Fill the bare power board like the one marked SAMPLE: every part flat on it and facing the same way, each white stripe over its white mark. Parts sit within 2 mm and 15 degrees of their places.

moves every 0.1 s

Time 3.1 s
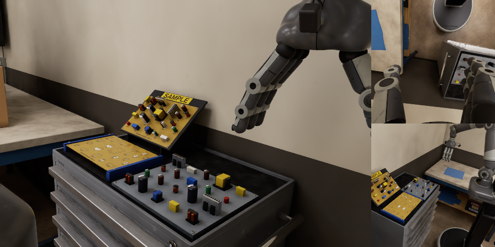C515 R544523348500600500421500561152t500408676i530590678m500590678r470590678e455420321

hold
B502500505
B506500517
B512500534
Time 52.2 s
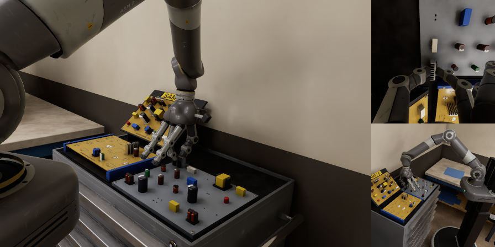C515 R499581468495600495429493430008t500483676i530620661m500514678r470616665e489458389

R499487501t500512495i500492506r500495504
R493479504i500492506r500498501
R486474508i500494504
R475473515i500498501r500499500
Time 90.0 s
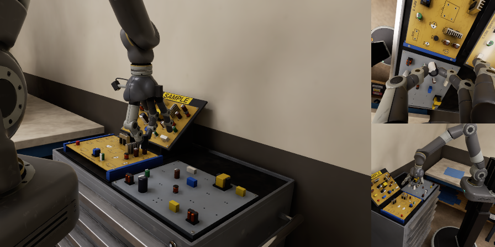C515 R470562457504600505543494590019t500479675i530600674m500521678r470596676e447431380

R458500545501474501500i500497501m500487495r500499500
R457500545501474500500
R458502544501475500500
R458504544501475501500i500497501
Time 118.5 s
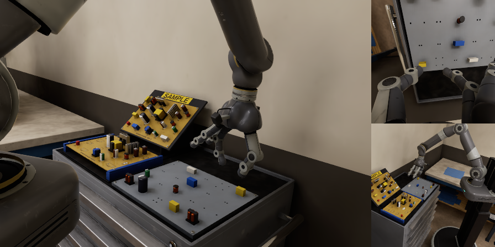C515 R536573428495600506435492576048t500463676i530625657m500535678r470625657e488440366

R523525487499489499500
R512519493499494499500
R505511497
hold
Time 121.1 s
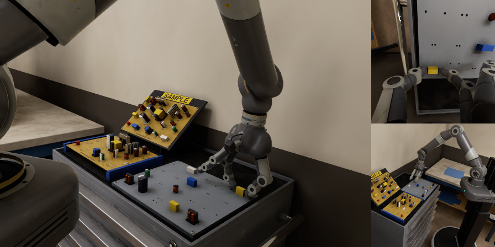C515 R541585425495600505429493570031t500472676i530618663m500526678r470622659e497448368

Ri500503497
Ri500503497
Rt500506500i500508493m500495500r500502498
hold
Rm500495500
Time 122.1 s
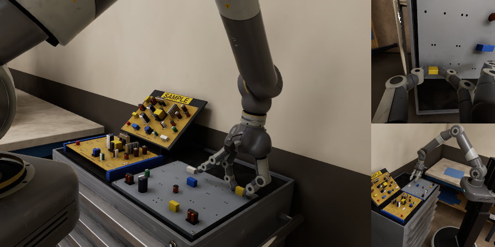C515 R541585425495600505429493570019t500478676i530618663m500520678r470619662e497448368

R500497500t500512496i500493505r500493506
R500491500i500495503r500496503
R497482503500498500500i500496503r500498501
R491474507500496500500i500493504
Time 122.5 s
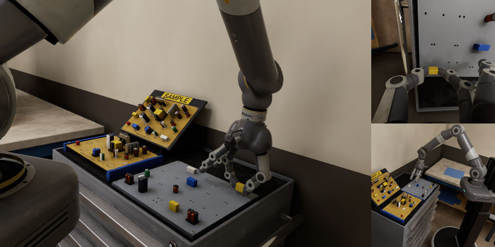C515 R541581425495600505429493570018t500478676i530610668m500520677r470610669e496446367

R481470514500493500500i500493504r500497502
R470470523500489500500i500496502r500495503
R462476530499485500500i500495502r500495503
R456485534499482500500i500495503
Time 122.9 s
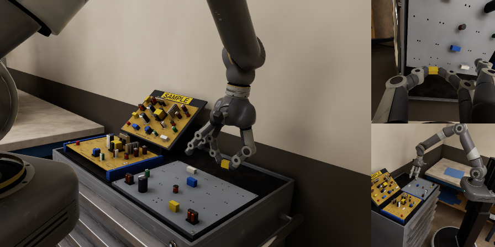C515 R529569435495600504418493557018t500478676i530604672m500520677r470605672e488441367

R454493537500481500500i500494503r500497502
R453497537500481500500i500495503r500497502
R453499537500481501500
R452500537500481501500r500500499
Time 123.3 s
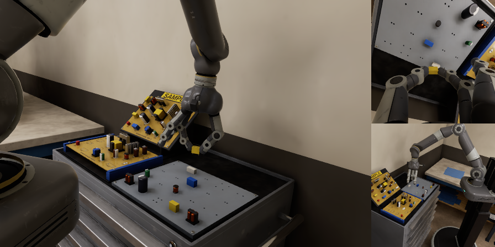C515 R509567452493600502405493531018t500478676i530597676m500520677r470602674e483442375

R452500537500481500500
R453500536500482500500i500500499r500500499
R452500536501482500500m500482493r500495502
R453500537501481500500r500493503
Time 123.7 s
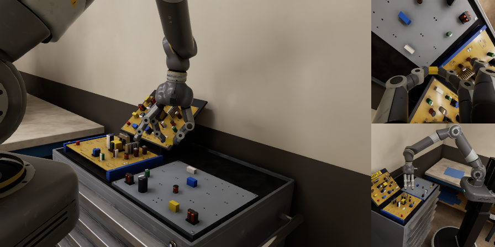C515 R489567469493600500400493503018t500478676i530596676m500520677r470601673e478447386

R452500537501481500500i500498501
R453500537501481500500
R453500536500481500500
R453500536500481500500
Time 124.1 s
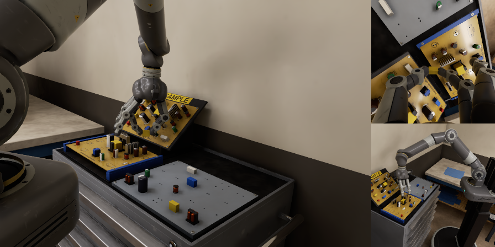C515 R468567486493600498404493473018t500478676i530594677m500520677r470595676e471455399

R452500537501481500500
R452500537501482500500
R453502536501482500500
R454505535501482500500
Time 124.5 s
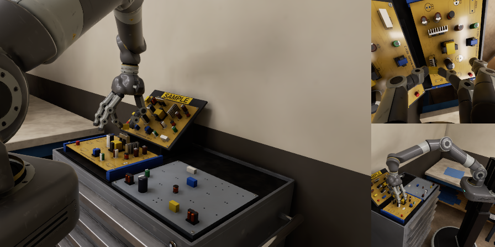C515 R448567503494600496416493447018t500478676i530594677m500520677r470595676e460468412

R459512531501484500500
R467520525501487500500
R478522518501491500500
R489518510501495500500
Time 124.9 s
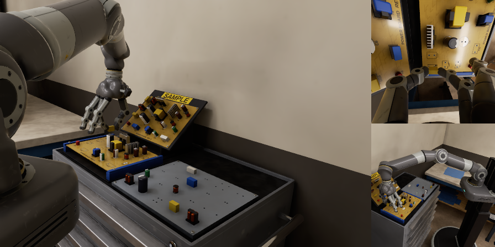C515 R433575515494600495428493431018t500478676i530594677m500520677r470595676e447487422

R496511504
R500505501
R501501500501500500500
R500500500
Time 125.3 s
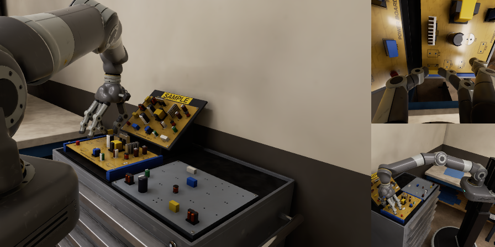C515 R432578516495600496429493429018t500478676i530594677m500520677r470595676e447489423

R500499500
hold
hold
R501501500499500500500
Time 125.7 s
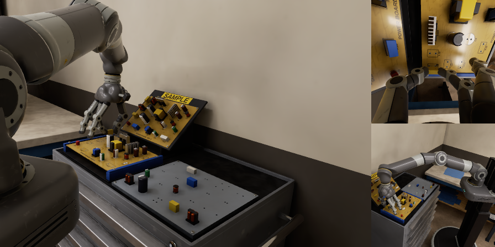C515 R432578516495600496429493429018t500478676i530594677m500520677r470595676e447489422

R501503501
R500504501
R501504500
R501505499
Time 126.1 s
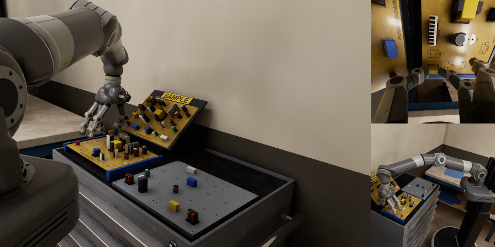C515 R433579516495600495429493430018t500478676i530594677m500520677r470595676e446491423

R500505500
R500505501
R500504500
hold
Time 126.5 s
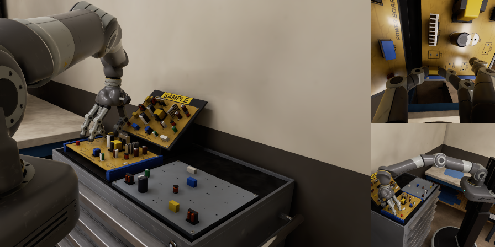C515 R433581516495600495429493429018t500479675i530594677m500520677r470595676e446492423

R500500500
hold
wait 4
Rt500507497m500489496
Rt500501500m500498500
